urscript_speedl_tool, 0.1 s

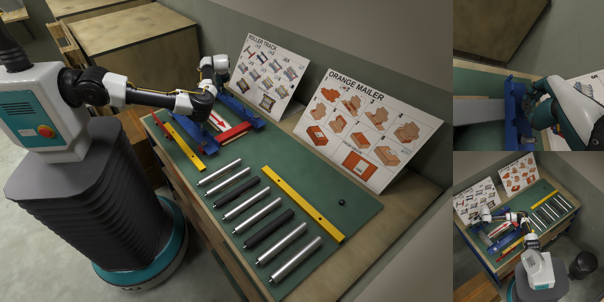R -77 698 1117, 0 100 0, -6 0 100, 12, tips 6 35 122, 25 65 125, 4 60 124, -10 43 56, -22 42 51. Base. Camera 757, -5 73 68, 100 6 0

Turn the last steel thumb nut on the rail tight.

speedl(in_tool([0.007, -0.001, -0.001, 0.00, -0.01, -0.42]), a=5)
rq_move(220)
set_thumb([-0.028, -0.052, 0.010])
set_index([0.007, 0.035, 0.005])
set_middle([-0.005, 0.033, 0.006])
set_ring([0.000, 0.000, 0.000])
set_little([0.000, 0.000, 0.000])
set_base([0.000, 0.000, 0.00])
